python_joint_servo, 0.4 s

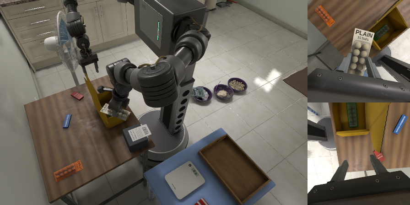R joints 93 36 -124 119 -50 -11 67, 428 -215 974, 3 17 -99, 99 16 5, 66. L joints 106 37 -122 130 -55 -12 125, 431 209 1064, 14 -16 -98, -79 -61 -1, 43. Torso joints 887. Base. Camera 598 781 1827, -35 -53 -77, -86 51 4
right.servo_j([1.631, 0.633, -2.173, 2.070, -0.864, -0.201, 1.161])
right.gripper.move(0.066)
left.servo_j([1.847, 0.640, -2.126, 2.271, -0.963, -0.203, 2.183])
left.gripper.move(0.043)
torso.move(0.887)
base.move(0.000, 0.000, 0.000)

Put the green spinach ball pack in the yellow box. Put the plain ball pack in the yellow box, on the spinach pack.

right.servo_j([1.645, 0.525, -2.158, 1.649, -0.943, 0.057, 0.799])
left.servo_j([1.620, 0.437, -2.116, 2.214, -0.906, -0.342, 1.907])
left.gripper.move(0.041)
torso.move(0.888)
